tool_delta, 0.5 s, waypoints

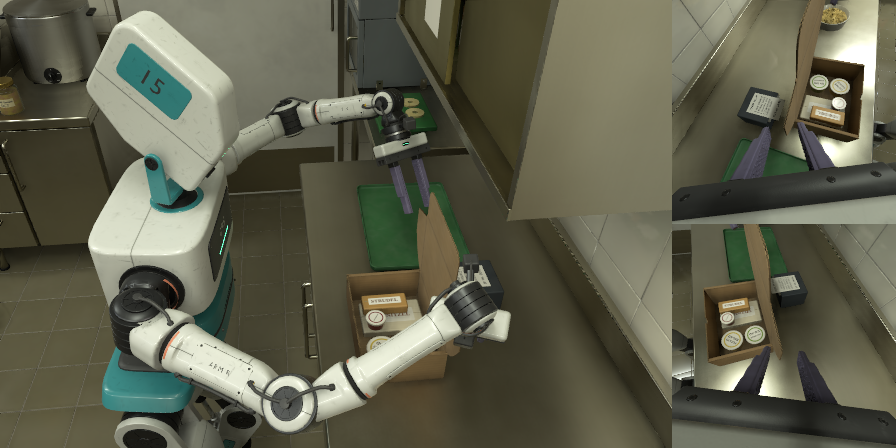R 242 833 747, 18 82 55, 95 0 -30, 48. L 198 834 1155, 29 82 -50, -86 0 -50, 48. Base. Camera 1916, 0 61 79, 100 0 0

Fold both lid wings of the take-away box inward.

R497491555499500501500 L498508556500500501500 B500500500
